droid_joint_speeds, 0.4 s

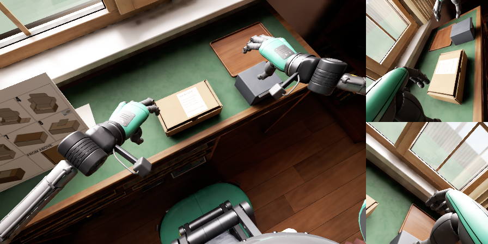R joints -30 75 10 125 13 -33 63, 467 -335 959, 40 1 -92, 92 4 40, 76, tips 15 2 124, 21 92 125, 4 92 125, -13 93 122, -28 94 108. L joints 63 54 -77 121 54 -45 21, 431 39 963, 10 -11 -99, -62 77 -15, 73, tips 15 -3 124, 24 -91 126, 6 -91 125, -10 -40 66, -21 -39 60. Torso joints 326. Base. Camera 205 15 1476, 34 -12 -93, -45 -89 -5

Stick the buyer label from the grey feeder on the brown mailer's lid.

done
